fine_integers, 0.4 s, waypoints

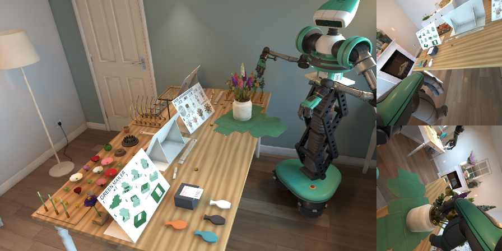R 254 -463 301, 44 -6 -90, 39 91 13, 42, tips 15 18 124, 24 75 126, 6 75 125, -10 40 66, -22 39 60. L 418 319 325, 0 0 -100, -100 0 0, 28, tips 15 -25 124, 24 -68 126, 6 -69 125, -10 -40 66, -21 -39 60. Base. Camera 1466 1471 1152, -24 -83 -50, -94 32 -9
25442,-46288,30087,5820,26208,544,4192,1515,1834,12448,2373,7520,12557,647,7531,12518,-986,3998,6595,-2157,3885,5955,41834,31857,32537,22183,-22210,-37,2813,1527,-2531,12390,2367,-6811,12577,608,-6877,12491,-991,-4032,6593,-2111,-3870,5990,0,0,0

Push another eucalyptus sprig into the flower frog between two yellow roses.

21318,-58694,26051,11407,27234,525,4175,1528,1808,12449,2370,7526,12555,644,7538,12514,-992,4000,6600,-2136,3881,5957,41866,31886,32513,22159,-22232,-55,2816,1542,-2538,12392,2369,-6805,12579,606,-6883,12488,-996,-4121,6596,-2083,-3865,5996,-3,1,0
